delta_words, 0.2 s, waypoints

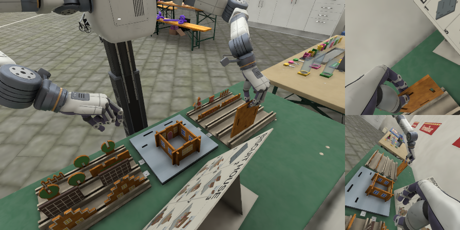R -200 344 395, 21 98 8, 91 -22 35, 31, tips 15 24 124, 23 70 126, 6 70 125, -10 40 67, -22 39 60. L 295 421 583, 2 100 1, -57 0 82, 1, tips 16 -36 124, 24 -52 125, 9 -52 125, -10 -40 59, -21 -40 54. Base. Camera 618, -2 63 78, 100 4 0

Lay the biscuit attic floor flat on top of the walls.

R up 1 away 1 cw 1 open 1t500500500i500500500m500500500r500499500l500500500 L left 44 up 20 away 1 tipaway 10 cw 14 tipright 14 close 1t502475489i497512495m496514492r500499498l500500498 B500501500
